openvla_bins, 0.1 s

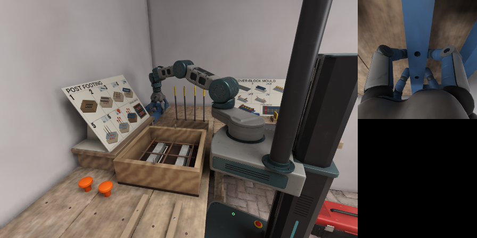R -147 -64 1242, 6 86 50, -54 -40 74, 53, tips 0 -37 156, 36 0 157, 0 35 157, -38 0 157. Base. Camera 470, -3 -93 -37

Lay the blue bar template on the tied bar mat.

130 111 121 131 127 129 61 128 128 128 128 128 128 128 128 128 128 128 128 128 128 128
